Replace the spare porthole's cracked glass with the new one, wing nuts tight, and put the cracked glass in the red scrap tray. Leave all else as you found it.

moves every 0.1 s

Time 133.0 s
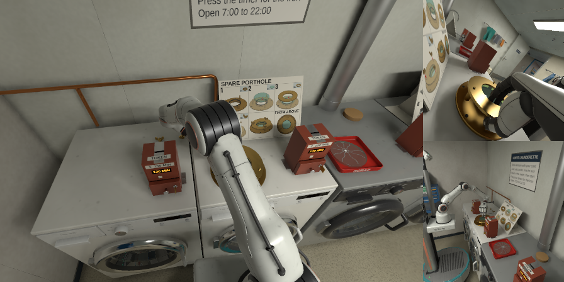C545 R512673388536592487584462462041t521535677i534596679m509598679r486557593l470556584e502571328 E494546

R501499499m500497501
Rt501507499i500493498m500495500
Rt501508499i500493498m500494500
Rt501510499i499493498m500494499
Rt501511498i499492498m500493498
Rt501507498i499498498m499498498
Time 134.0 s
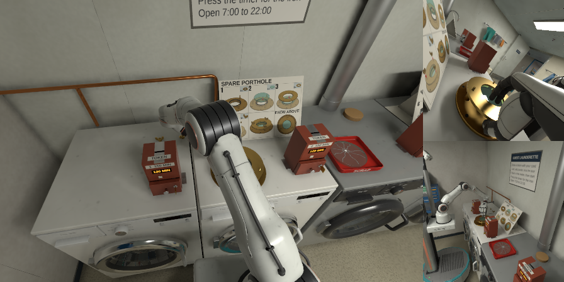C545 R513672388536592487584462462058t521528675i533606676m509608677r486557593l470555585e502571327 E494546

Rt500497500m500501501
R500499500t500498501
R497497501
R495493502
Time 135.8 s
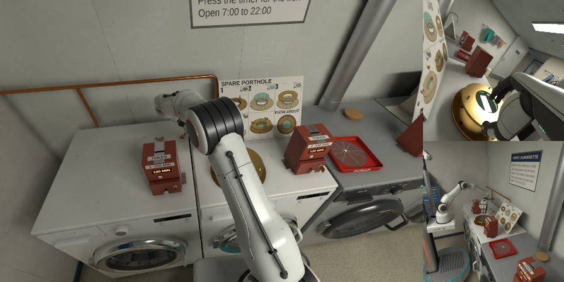C545 R511661390535593487584462462061t521526676i533607678m509608678r486557593l470555585e503567325 E494546

R485478505501486503500t500504501i501496501m500495500
R473474509503477504500t500505500i500495500m500495500
R466478513505472504500t500505500i500494500m500495500
R463485514507469504500t500509498i499495499m500496499r500500499l500500499
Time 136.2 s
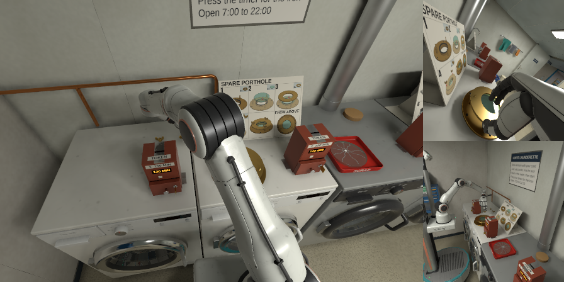C545 R500652395533595501594468489050t522531677i534602678m509601678r486557594l470555585e501559315 E494546

R465491514507468505500t500501500i500498500m500498500r500499500l501500500
R466495513506468504500t500506499i500496499m500496499r500500499l500500499
R467497512506468503500t501514497i499492499m500492498r500500496l500501497
R467500513505467502500t500498500i500501500m500501500r500500501l500500501
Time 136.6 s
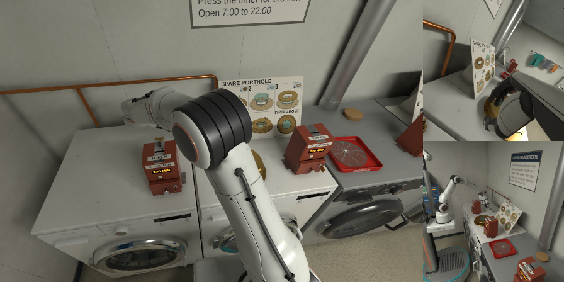C545 R484650402522595522591472531034t522540675i533596677m509595677r486557592l470556583e502551304 E494546

R469501513503467501500
R469502513501467500500i501505501
R470502514499467499500
R471504514496468498500
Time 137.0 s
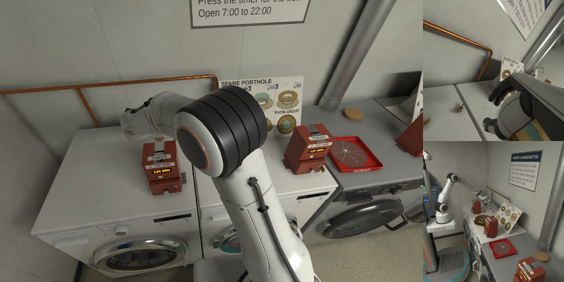C545 R469651409510595530565471570045t521533676i534600678m509599678r486557594l470555585e505546298 E494546

R471505515495468497500
R470506516493468497500
R470507516491469497500
R473509516490471498500
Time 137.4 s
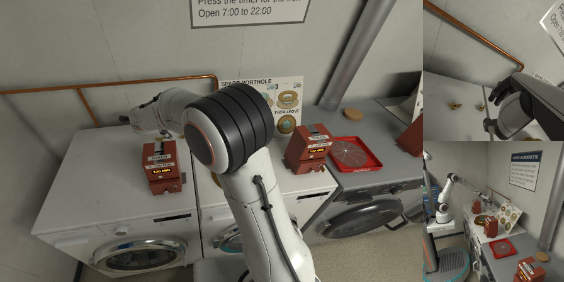C545 R455655415504598521524479595045t521533676i534600678m509599678r486557594l470555585e507546300 E494546

R475510515491474499500
R476510515492477499500
R479512513493480500500
R481514512493482500500
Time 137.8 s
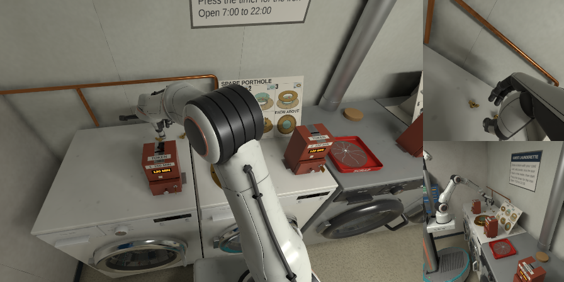C545 R444660420502600508490492599045t521533676i534600678m509599678r486557594l470555585e506551308 E494546

R482516512494483501500
R484520511495483501500
R487522509496485502500
R494514506498492502500
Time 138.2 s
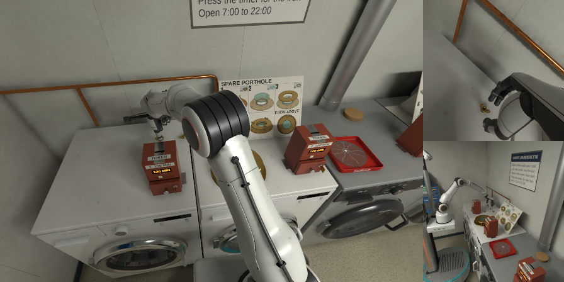C545 R436669424502600499466501594045t521533676i534600678m509599678r486557594l470555585e503559316 E494546

hold
hold
R502499499
R501501500500501501500t500503500i500496500m500497500
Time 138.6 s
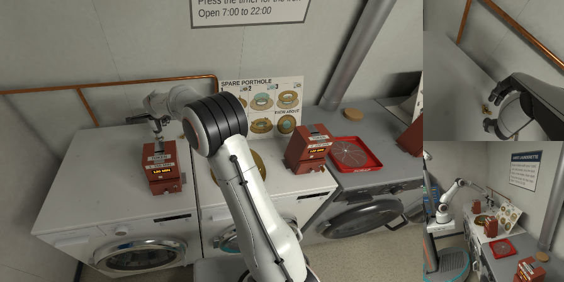C545 R436670424501600499464501593045t521533676i534600678m509599678r486557594l470555585e503560317 E494546

R500509502500506501500t500505500i500495500m500496500
R500516505500510500500i500494500m500496500
R499518506500511500500t500504500i500494500m500496500
R499516506500511500500t500503500i500494500m500496500
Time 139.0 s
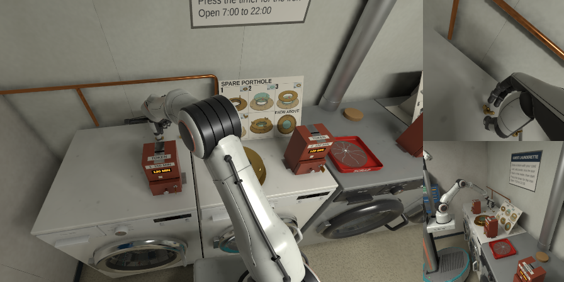C545 R435676426500600498475501597034t522538676i534593678m509595678r486557594l470555585e500564320 E494546

R500512503t500503500i500494499m500496500
R500508500t500503500i500494500m500496500
R501502499t500503500i500495500m500496500
R501500499t500504500i500496500m500496500
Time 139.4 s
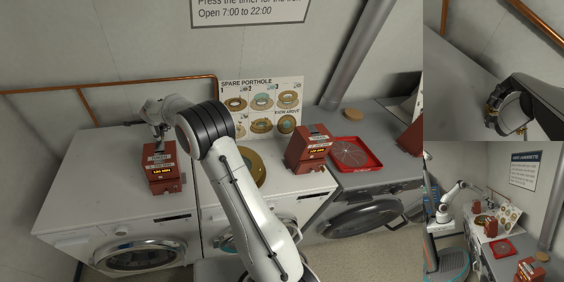C545 R435680427500600498481502598024t522542676i534585678m509589678r486557594l470555585e498566321 E494546

Rt500504500i500495500m500496500
Rt499504500i500495500m500496500
Rt499504500i500495500m500496500
Rt500504500i500494500m500496500
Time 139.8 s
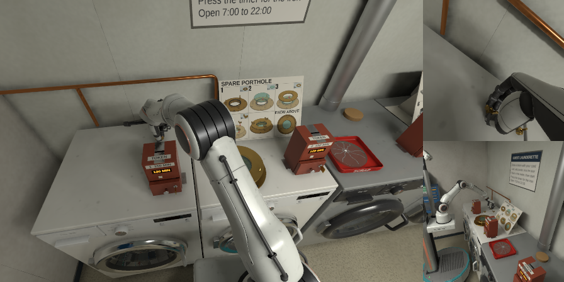C545 R435680427500600499480501598015t521546677i534580678m509584678r486557594l470555585e498566321 E494546

Rt500499500i499500500m500496500
Rm500496500
Rm500496500
Rm500495500
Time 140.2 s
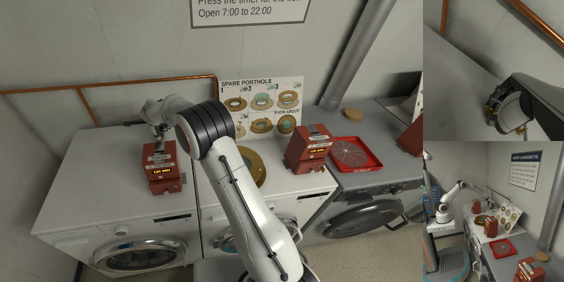C545 R435680427500600499480501598013t521545677i533580678m509579678r486557594l470555585e498566321 E494546

Rt501503500i500498500m501500500
Rt501508499i500496499m500500499r500500498l500500498
Rt501508498m500499498r500500496l501500496
Rt500508498i499495498m500496498r500500496
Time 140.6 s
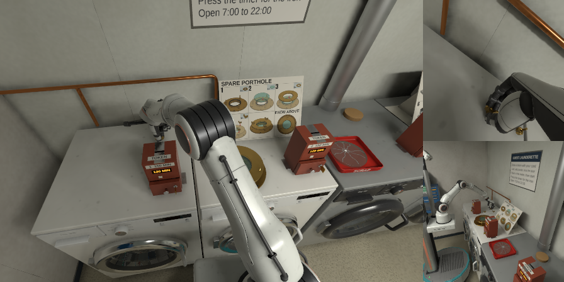C545 R435680427500600499480501598011t521547677i534579678m509579678r486557592l470555583e498566321 E494546

Rt500508498m500495498r500500496l501501496
Rt501509497i499494498r500500496l501501496
Rt501511497m499495498r500500496
Rr500501496l500501497
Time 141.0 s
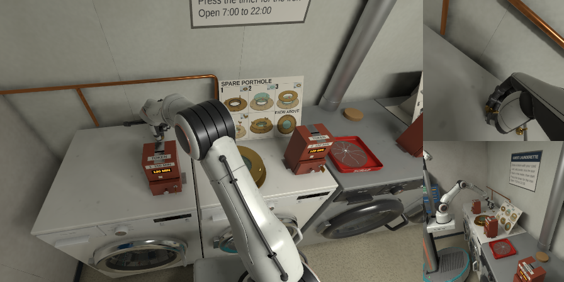C545 R435680427500600499480501598010t521547676i534578678m509578677r486557587l471556578e498566321 E494546

Rr500501496l500501497
Rt501510498r499501496l500501497
Rr499501497l500501497
R501497499
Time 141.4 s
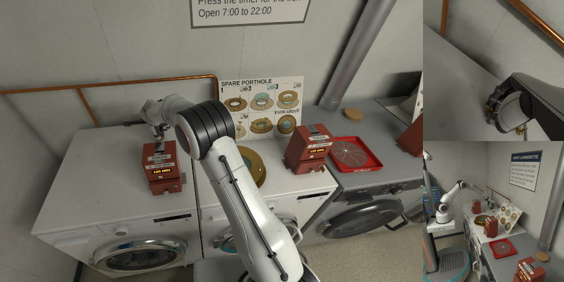C545 R435680427500600499480501598009t521548677i534578678m509578677r486558582l470558574e498566321 E494546

R501495499r500502498l500501498
R506488498501502500500
R514480495502505501500
R525473491504508503500r499502499
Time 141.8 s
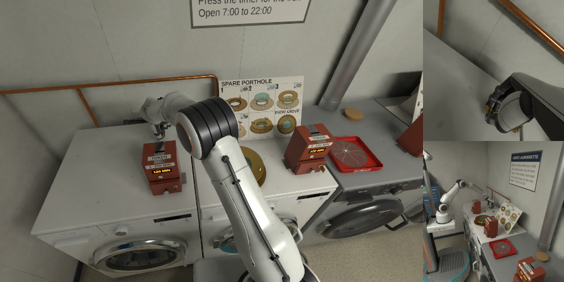C545 R438676427499600500484500599009t521548677i534578678m509578677r486560580l469559572e500563319 E494546

R536472488506511504500t501511497i498494498
R540476487508512505500t501512497i498493498m500494498
R537482487508511505500t501513496i498492497
R535487488508511505500t501514496
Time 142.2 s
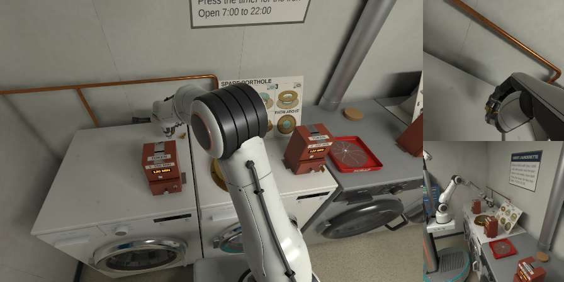C545 R452665423492599512501488599009t521548677i534578678m509578678r485561580l469559572e509550308 E494546

R535489488508512505500
R538490487508514505500
R542489486507515505500
R546489485505517505500
